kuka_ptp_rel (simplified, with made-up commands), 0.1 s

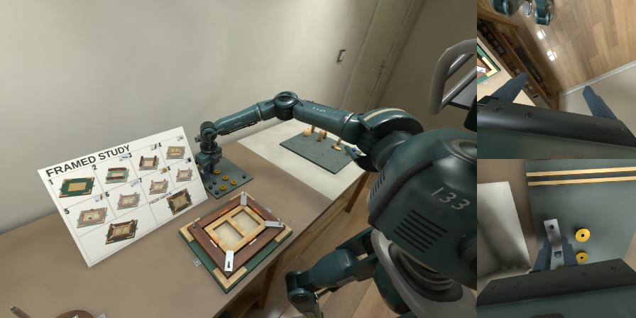R joints 92 48 -117 60 -76 69 48, 551 -427 842, 0 -2 -100, -63 -78 1, 21. L joints -19 123 29 124 119 -78 44, 349 290 1057, 0 0 -100, 0 100 0, 110. Torso joints 383. Base. Camera 482 296 1432, -6 -82 -57, -100 3 6

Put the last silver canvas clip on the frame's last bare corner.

R: PTP_REL {A1 2.70, A2 0.69, A3 0.48, A4 1.21, A5 -0.19, A6 2.82, A7 0.48}
R: GRIP(9.9)
L: PTP_REL {A1 -0.06, A2 0.04, A3 0.01, A4 -0.05, A5 0.01, A6 0.02, A7 -0.03}
